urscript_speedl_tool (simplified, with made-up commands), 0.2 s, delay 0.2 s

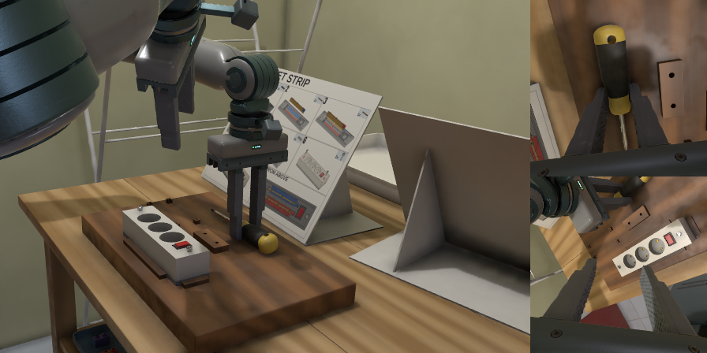R -110 197 792, -3 82 57, -18 56 -81, 56. L -15 412 930, 0 100 -1, -83 0 -55, 27. Base. Camera 463, 1 32 95, 100 -5 0

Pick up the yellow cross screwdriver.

right: speedl(in_tool([-0.001, -0.024, -0.022, 0.11, 0.01, -0.15]), a=5)
right: rq_move(143)
left: speedl(in_tool([0.000, -0.002, -0.029, 0.00, 0.00, 0.00]), a=5)
left: rq_move(255)
set_base([0.000, 0.000, 0.00])
